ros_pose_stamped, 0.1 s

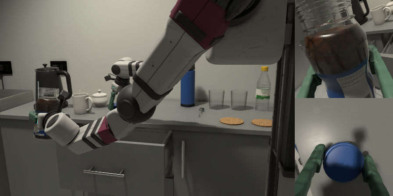R 556 -478 850, 30 -17 -94, -48 -88 0, 64. L 622 -39 919, 71 -70 -9, -71 -69 -18, 78. Camera 81 683 1157, 26 -94 -21, -96 -26 -2
right_pose: {position: {x: 0.5556, y: -0.4778, z: 0.8503}, orientation: {x: 0.954, y: -0.242, z: 0.168, w: 0.045}}
right_gripper: {position: 0.0644}
left_pose: {position: {x: 0.6224, y: -0.0390, z: 0.9193}, orientation: {x: 0.653, y: -0.340, z: 0.645, w: 0.202}}
left_gripper: {position: 0.0779}

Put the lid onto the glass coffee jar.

right_pose: {position: {x: 0.5567, y: -0.4692, z: 0.8570}, orientation: {x: 0.957, y: -0.234, z: 0.169, w: 0.043}}
right_gripper: {position: 0.0546}
left_pose: {position: {x: 0.6218, y: -0.0391, z: 0.9205}, orientation: {x: 0.653, y: -0.340, z: 0.645, w: 0.203}}
left_gripper: {position: 0.0686}
